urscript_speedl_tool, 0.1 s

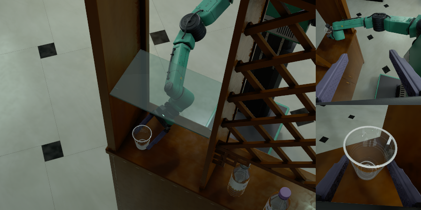R -35 1652 896, -67 57 -48, -58 0 81, 74. L 465 1198 1159, -75 65 12, 15 -1 99, 80. Camera 1695, 1 84 54, 100 -1 0

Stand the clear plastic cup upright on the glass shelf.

speedl(in_tool([0.003, 0.002, 0.031, 0.00, 0.00, 0.00]), a=5) # right
rq_move(19) # right
speedl(in_tool([0.000, 0.000, 0.000, 0.00, 0.00, 0.00]), a=5) # left
rq_move(0) # left
